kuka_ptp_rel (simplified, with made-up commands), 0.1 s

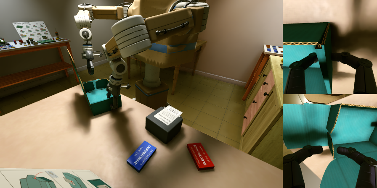R joints 93 34 -103 113 -61 -6 76, 374 -145 107, 11 29 -95, -4 96 28, 28, tips 0 -23 130, 0 22 130. L joints 85 15 -113 111 -64 -28 94, 346 120 24, 23 -8 -97, 0 100 -9, 4, tips 0 9 127, 0 -12 131. Torso joints 545. Base. Camera 485 678 465, -43 -72 -54, -87 50 2

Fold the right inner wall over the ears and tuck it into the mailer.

R: PTP_REL {A1 -1.11, A2 1.75, A3 -1.04, A4 -0.93, A5 0.21, A6 -0.56, A7 -2.96}
R: GRIP(28.1)
L: GRIP(0.4)
